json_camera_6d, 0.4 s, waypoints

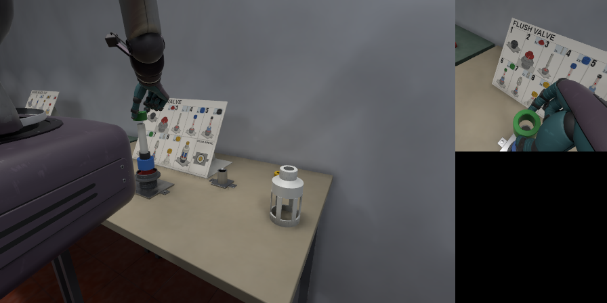R -264 -116 674, -48 78 39, 24 -31 92, 23, tips 16 20 124, 15 71 126, 6 45 63, -10 43 56, -22 42 51. Base. Camera 1204, 0 -95 -32
{"arm": {"position": [-0.264, -0.116, 0.674], "rotation": [-0.844, -0.535, 0.039, 0.241, -0.313, 0.919], "gripper": 0.023, "thumb": [0.016, 0.020, 0.124], "index": [0.015, 0.071, 0.126], "middle": [0.006, 0.045, 0.063], "ring": [-0.010, 0.043, 0.056], "little": [-0.022, 0.042, 0.051]}, "base": [0.000, 0.000, 0.000]}

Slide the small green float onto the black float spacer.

{"arm": {"position": [-0.263, -0.069, 0.688], "rotation": [-0.844, -0.535, 0.040, 0.241, -0.312, 0.919], "gripper": 0.008, "thumb": [0.017, 0.032, 0.122], "index": [0.017, 0.058, 0.123], "middle": [0.006, 0.045, 0.063], "ring": [-0.010, 0.044, 0.056], "little": [-0.022, 0.042, 0.051]}, "base": [0.000, 0.000, 0.000]}
